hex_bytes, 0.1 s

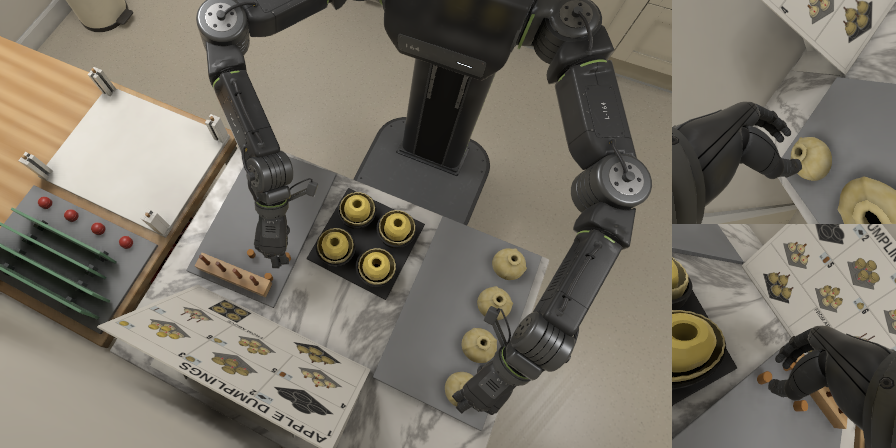R -160 954 322, 0 100 0, -10 0 -100, 23, tips 12 21 104, 20 57 105, 5 58 105, -8 34 55, -18 33 49. L 200 933 45, 0 100 0, 71 0 70, 33, tips 12 -16 105, 20 -62 105, 5 -62 105, -8 -34 56, -18 -33 51. Base. Camera 1017, -5 93 37, 100 5 0

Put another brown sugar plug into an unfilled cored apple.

800800800800800800B6580080080080080080080080080080080080080080080080080080080080080096E800800800800800800800800800800800800800800800800800800
